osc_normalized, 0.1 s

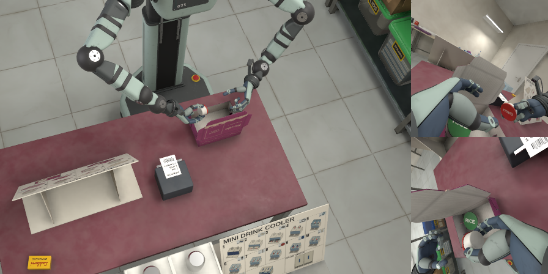R 456 -57 137, -12 99 -9, 39 -3 -92, 32, tips 14 17 104, 20 61 105, 6 62 105, -8 36 48. L 454 61 149, -1 -99 -14, -100 1 0, 56, tips 13 -5 105, 20 -74 105, 5 -74 105, -9 -34 56. Base. Camera 1289 -558 1876, -37 25 -90, 36 93 11

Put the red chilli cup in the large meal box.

[-0.001, 0.036, 0.003, 0.055, 0.079, -0.051, 0.57, 0.000, 0.000, 0.000, 0.000, 0.000, 0.000, 0.000, 0.000, 0.000, 0.000, 0.000, 0.000, 0.000, 0.000, 0.000, 0.000, 0.000, 0.000, -0.39, 0.000, 0.000, 0.000, 0.000, 0.000, 0.000, 0.000, 0.000, 0.000, 0.000, 0.000, 0.000, 0.000, 0.000, 0.000]
